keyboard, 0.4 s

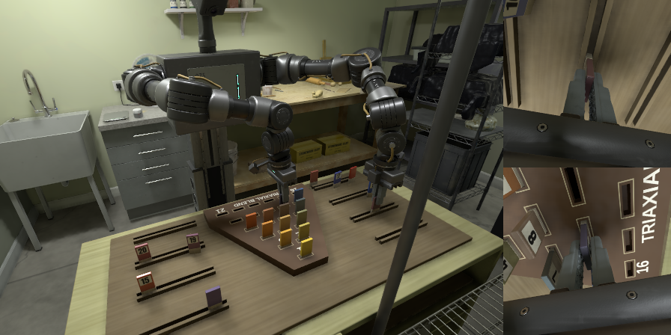R 89 494 732, 11 99 4, -40 1 92, 11. L 389 504 713, 1 100 0, 39 0 -92, 7. Base. Camera 571, -2 46 89, 100 4 0

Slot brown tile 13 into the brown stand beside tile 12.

R> r2 z11 L> r3 x3
